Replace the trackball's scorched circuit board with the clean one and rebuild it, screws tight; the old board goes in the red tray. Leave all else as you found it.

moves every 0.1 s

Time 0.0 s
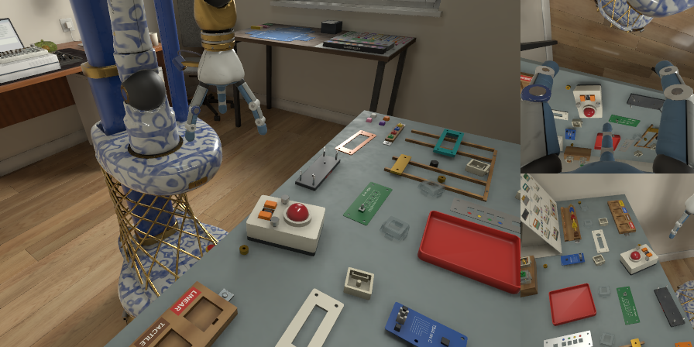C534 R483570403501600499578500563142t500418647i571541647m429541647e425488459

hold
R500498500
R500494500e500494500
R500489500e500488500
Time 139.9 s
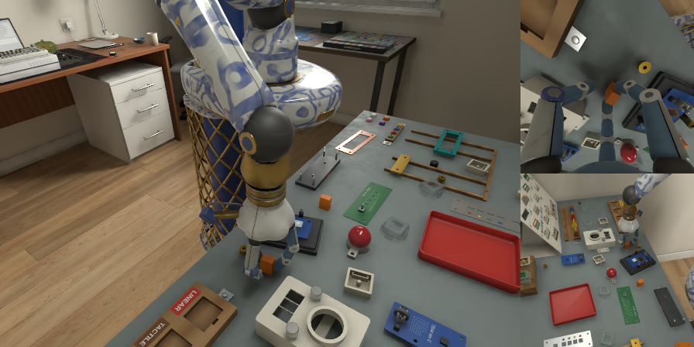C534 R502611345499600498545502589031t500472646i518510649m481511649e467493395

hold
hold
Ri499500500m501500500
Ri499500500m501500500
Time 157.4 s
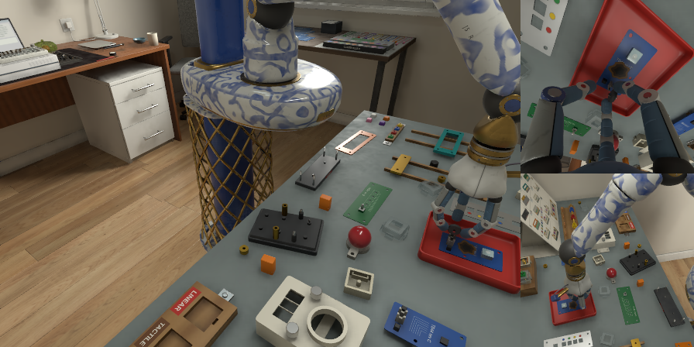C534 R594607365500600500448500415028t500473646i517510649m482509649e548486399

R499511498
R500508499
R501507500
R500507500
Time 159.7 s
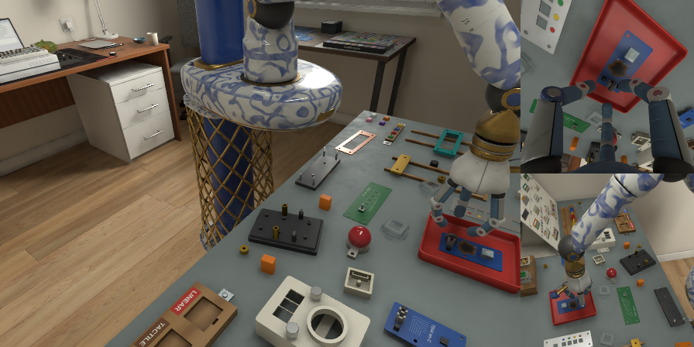C534 R594604364501600501448501414039t500472646i524514646m476514647e547485399

hold
R500500500
Rm501500500
R495498495i498499500m502499499
R487497487t500505499i493496498m507496498
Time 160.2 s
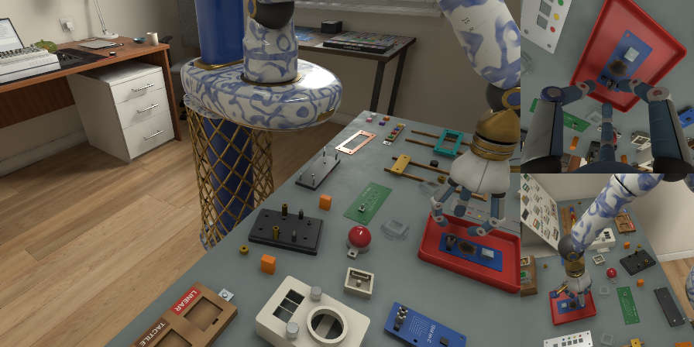C534 R594603364501600501448501414038t500472646i524513646m477513647e546485399

R477498477500502500500t500502500i498499500m502499500
R468499468t500504499i495498498m505497498
R462500462500502500500t500509497i489494495m511494495
R461501460499503500500t500500501i502501501m498501501e474509484
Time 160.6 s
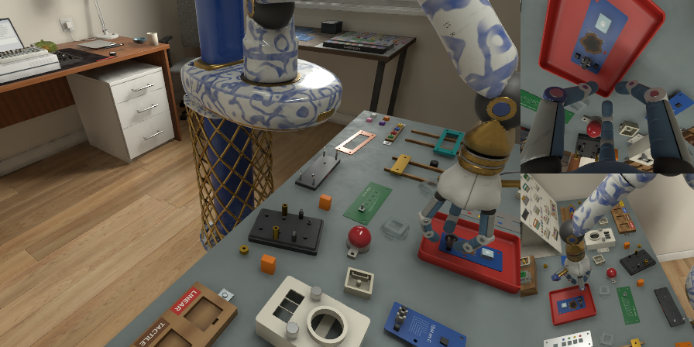C534 R582603351501600501447501416025t500478645i517510644m483510644e538486394

R461501460499503500500e474512484
R461501460499502501500i507504503
R462501461500502501500
R463501462500503500500
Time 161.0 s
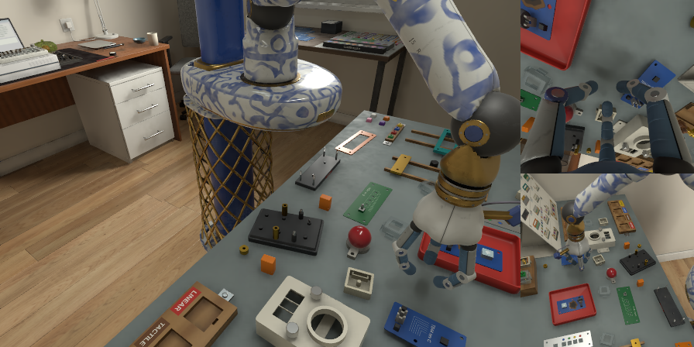C534 R565603334500600501443501418033t500476647i521512646m479512647e529492387

R468501468
R477500476499501500500
R487500487499501501500
R495500495
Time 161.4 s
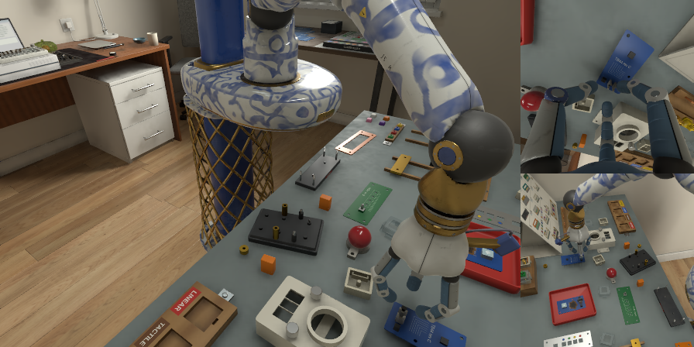C534 R555603323500600500441500419033t500475647i521512646m479512647e524497384

hold
hold
R500501500
R501508500
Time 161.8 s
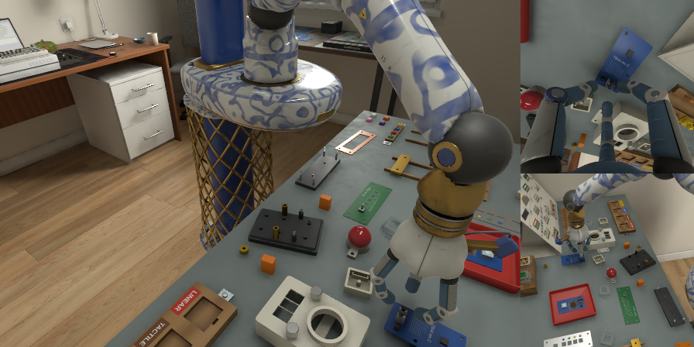C534 R555604323500600500441500419033t500475647i521512646m479512647e524498384

R501515500500499500500
R501516500
R500513500
R500508500
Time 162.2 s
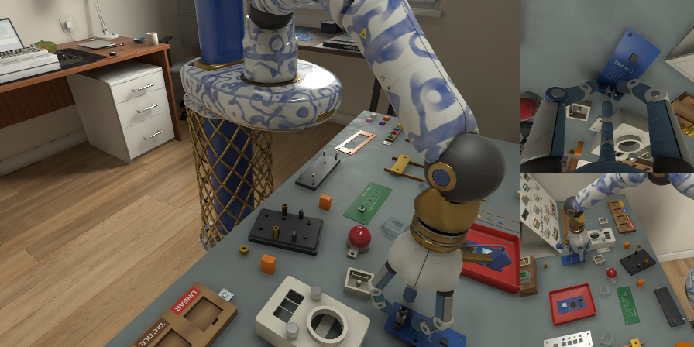C534 R555610323500600500442500419033t500475647i521512646m479512647e525502383

hold
hold
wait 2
Ri496498501m504498501
hold
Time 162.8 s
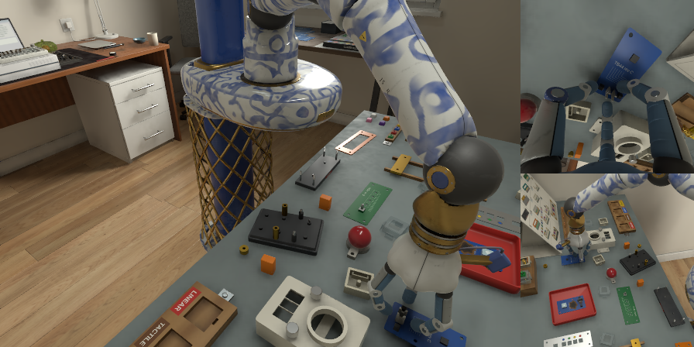C534 R555610323500600500442500419033t500475647i521512647m479512647e525502383

Ri496498501m504498501
Ri496498501m504498501
Ri496498501m504498501
Ri496498501m504497501
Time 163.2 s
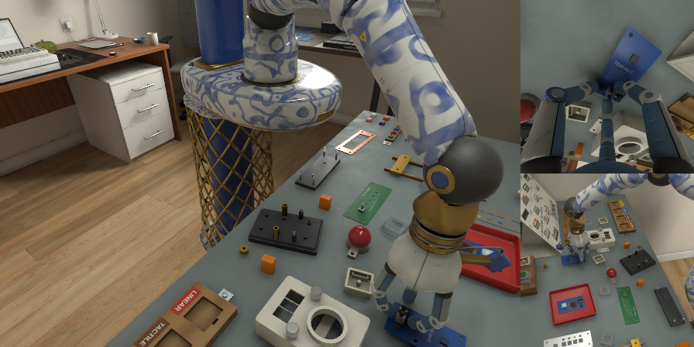C534 R555610323500600500442500419025t500475647i516510648m484510649e525502383

Ri496497500m505497500
Ri495497499m506496498
Ri494496499m507496498
Ri494496498m506497498
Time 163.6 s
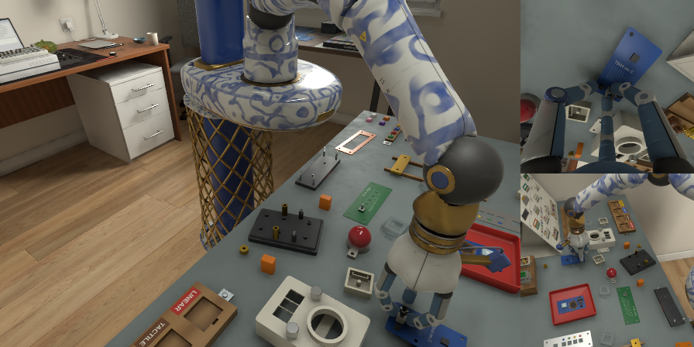C534 R555610323500600500442500419018t500475647i512506648m489506648e525502383

Ri493497498m508497497
Ri491497497m510497496
R500499500i489499496m511498495
R500494500i488500495m512499495
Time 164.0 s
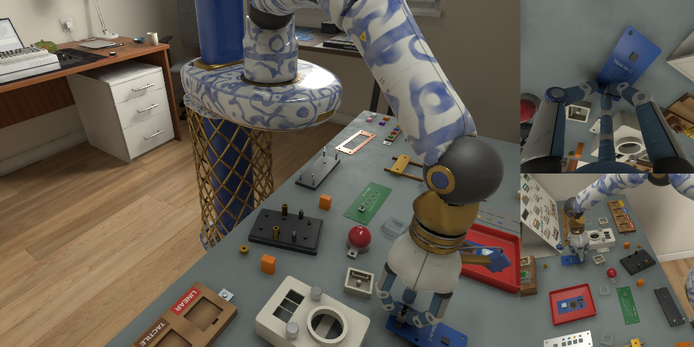C534 R555610323500600500442500419016t500475647i511504649m490504648e525502383

R500488500i487501495m512500495
R500483501i487501495m513501495
R500480501
R498476502e492483504
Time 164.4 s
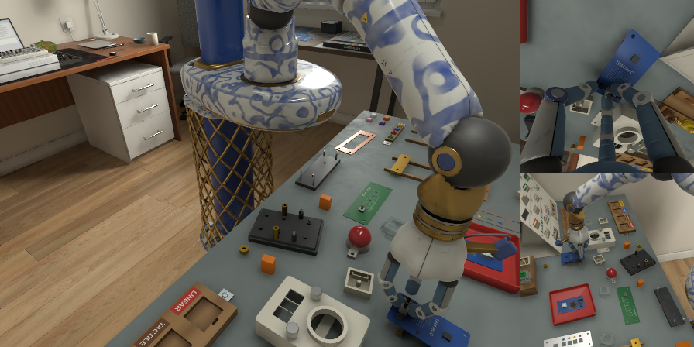C534 R555604323500600500442500419016t500475647i511507649m490505648e524498384

R494473506500499500500e489477506
R483475518500497500500
R472480531500495500500
R464488539501494500500
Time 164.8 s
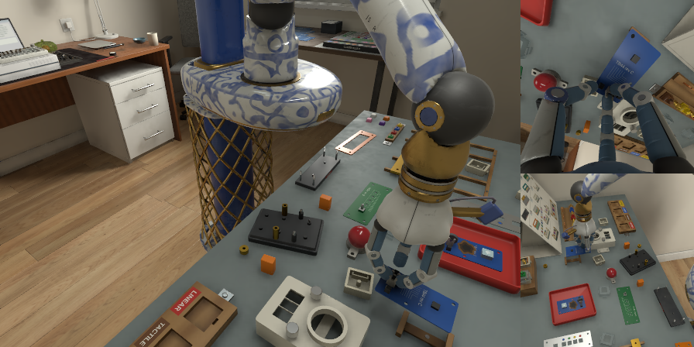C534 R548594330500600499445499416016t500475647i511507649m490506648e518484389

R461496542501494500500
R461500543501494500500
R461500544501493500500
R461499544501493500500e475477519
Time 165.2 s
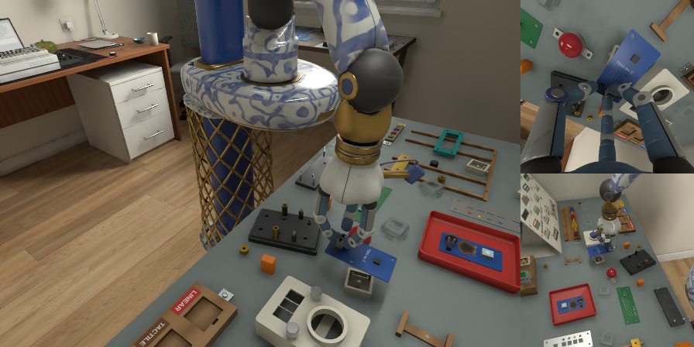C534 R532593347500600499453499412016t500475647i511507649m490506648e508470397

R461500543501493500500
R461500542501494500500
R462500542501494500500
R463502541501493500500
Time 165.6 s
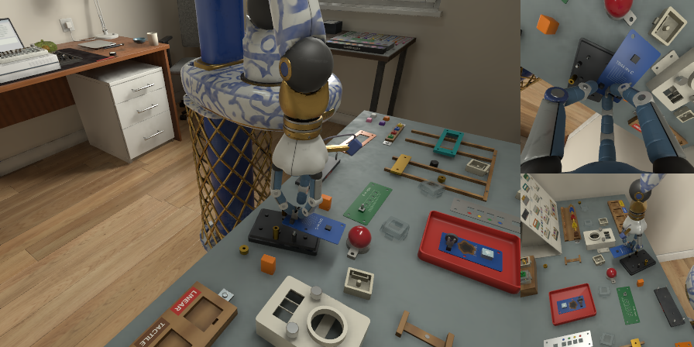C534 R515593365500600499462499408016t500475647i511507649m490506648e499462406

R466507538501494500500
R477514525501496500500
R488519513
R496514504
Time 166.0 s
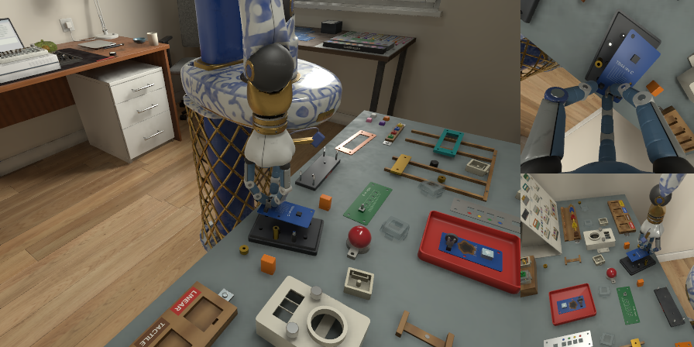C534 R505599376501600500468500405016t500475647i511507649m490506648e494461407

hold
hold
hold
hold
hold
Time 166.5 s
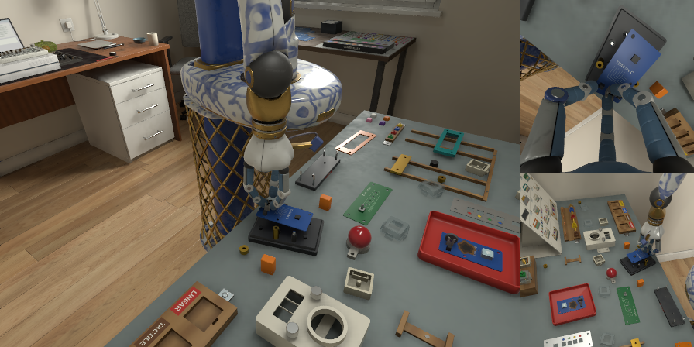C534 R505600377500600500468500405016t500475647i511507649m490506648e495462406

R499502500500495497500
R498505499499492493500
R498509499499494494500
R499511500
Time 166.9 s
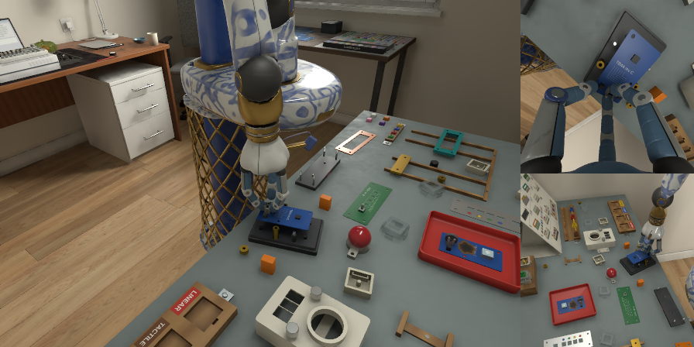C534 R504602376506600499475501403016t500475647i511507649m490506648e488464405

R501508500500499500500
hold
hold
hold
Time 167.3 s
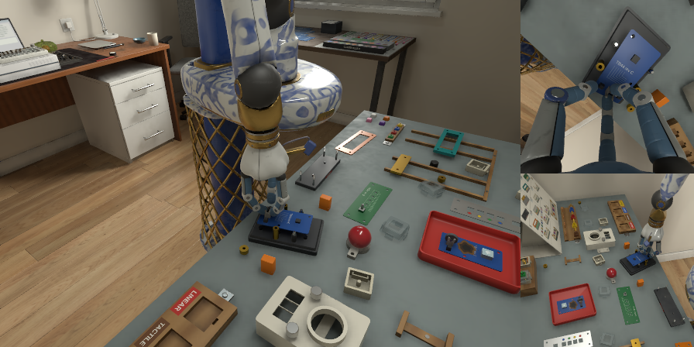C534 R504604376507600499476501403016t500475647i511507649m490506648e488466404

R500503500
R500506500500501499500
R500507500
R500506500
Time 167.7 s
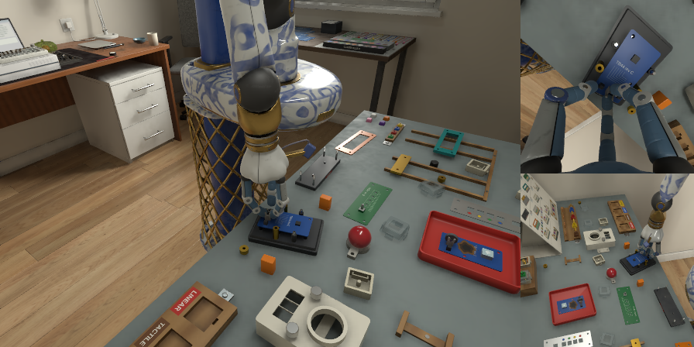C534 R504606376507600500475501403016t500475647i511507649m490506648e488467402

R500504500
hold
hold
hold
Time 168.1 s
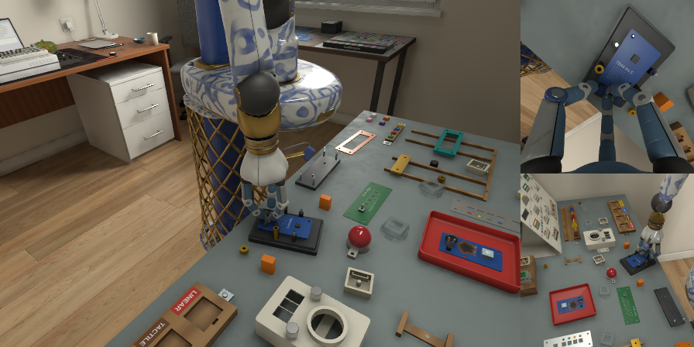C534 R504607376507600499475501403016t500475647i511507649m490506648e488468402

Ri493499498m506500498
Ri499500500m501500500
Rt500499500i501500500m499500500
Rt500498500i501501499m499501499
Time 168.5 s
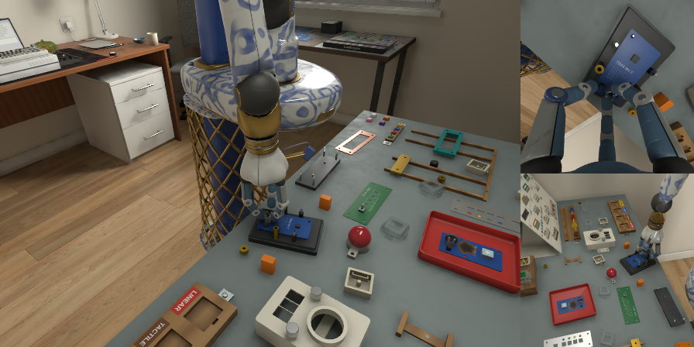C534 R504607376507600499475501403019t500475647i513507650m489506649e488468402

Rt500497500i501501499m499501499
Rt500496500i502502499m498502499
Rt500494500i508505498m491506499
Rt500497500i509505498m489506499
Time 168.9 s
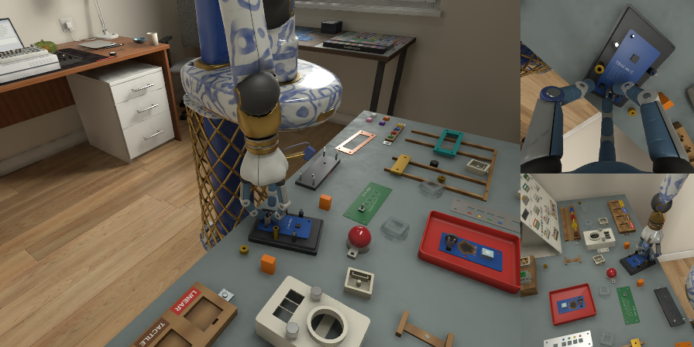C534 R504607376507600499475501403029t500469647i517510648m484509647e488468402

Rt500501500i507504499m492504500
Rt500504500i503501500m497502500
Rt500504500
Rt500504500i500499500
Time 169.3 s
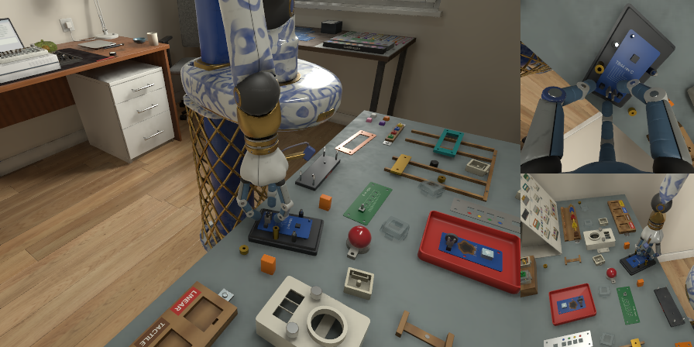C534 R504607376507600499475501403035t500473647i521512647m479512647e488468402

Rt500504500
hold
hold
R500492500
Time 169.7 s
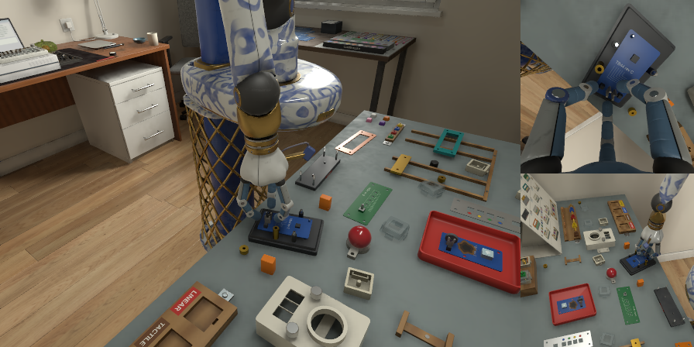C534 R504607376507600500475501403032t500476647i522512647m479512647e488468402

R500484500
R500481500
R501483500e493490513
R500490499
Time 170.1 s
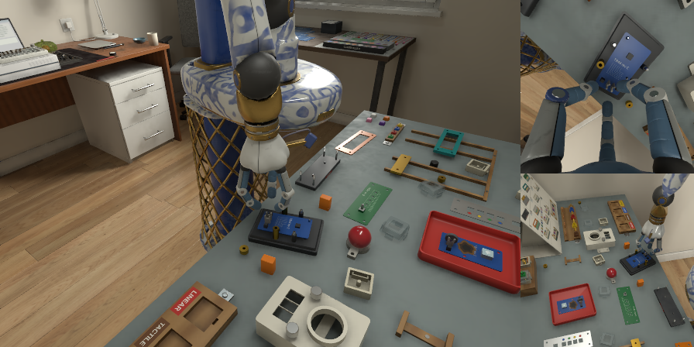C534 R504600376507600499475501403032t500476647i522512647m479512647e486463407

hold
R500500500
hold
Rt500499500
Rt500491503i506504502m493504502
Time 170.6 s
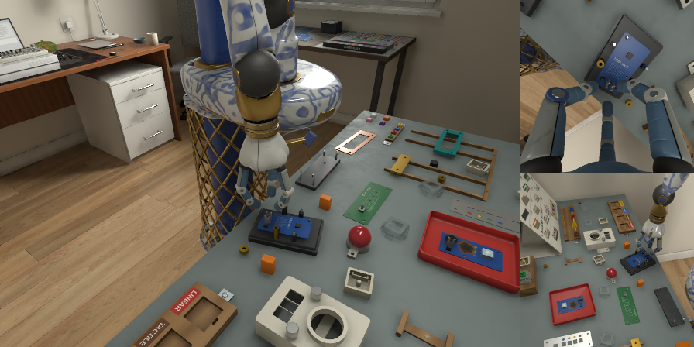C534 R504600376507600499475501403033t500476647i522512647m479512647e485463407

Rt500473506i523514505m477513505
Rt500459503i539523502m460523502
Rt500454497i542524497m458524497
Rt500467494i530517494m470517494
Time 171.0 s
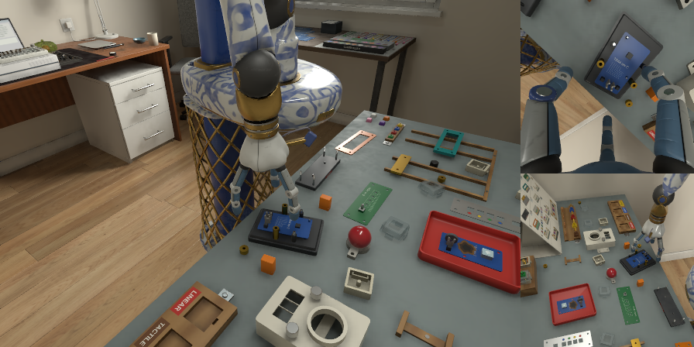C534 R504600376507600499475501403126t500429650i561535650m439536650e485463407

Rt500482495
Rt500493498m494503498
hold
hold
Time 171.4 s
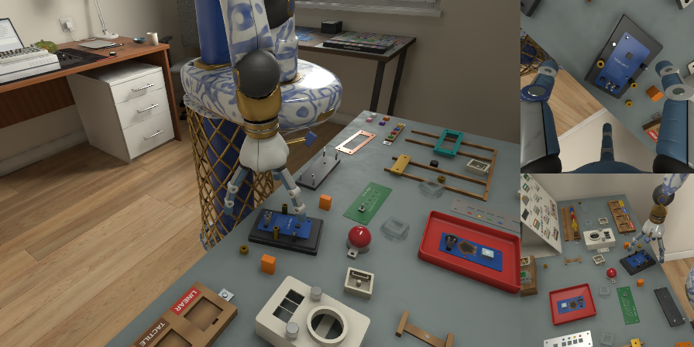C534 R504600376507600499475501403142t500417647i571541646m429541647e485463407

R505500499500498500500t500506500i497499500m503498500
R511500497500496500500t500513500i492496500m508496500
R517500496500494501500i489494500m510494500
R521500495500493501500t500509500i490494500m510495500
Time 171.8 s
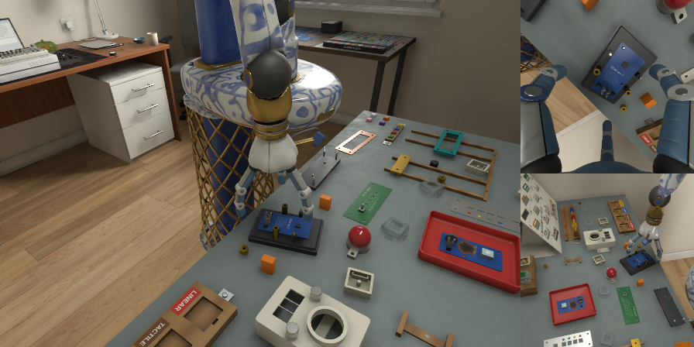C534 R509600375507600500481501402126t500430647i561536647m438536647e488463406

R526500494499491500500t500506500i490494500m509494500
R529500493499490500500t500505500i490494500m509494500
R530500492499489501500t500505500i490494500m510494500
R531501492499489501500t500506500i490494500m510495500
